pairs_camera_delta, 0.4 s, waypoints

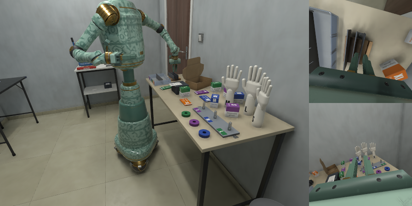R -114 -260 911, 100 -5 -3, -1 42 -91, 20. L 214 -341 1726, 4 91 42, 97 -14 21, 14. Base. Camera 525, -5 -90 -43

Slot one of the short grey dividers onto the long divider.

R: position x=+0 y=+0 z=+0 | L: position x=+2 y=+32 z=+16 rotation rx=+0.0 ry=-0.4 rz=-0.3 | base forward=+0 left=+0 turn_left=+0.0
